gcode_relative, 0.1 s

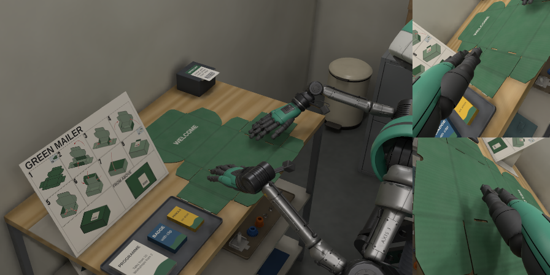R 536 -121 797, 12 20 -97, 51 83 23, 30, tips 56 104 74, 27 143 97, 4 154 102, -18 145 97, -39 121 88. L 444 321 923, 8 -9 -99, -85 52 -12, 30, tips 55 -104 75, 27 -144 97, 5 -153 102, -17 -144 97, -39 -121 88. Base. Camera -69 1288 1954, 43 -67 -60, -85 -53 -1

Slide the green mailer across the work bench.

T1 G91 G1 X0.0 Y0.0 Z0.0 A0.0 B0.0 C0.0 S29.4
T2 G91 G1 X11.4 Y-15.9 Z-13.8 A0.2 B-0.9 C-3.2 S30.3
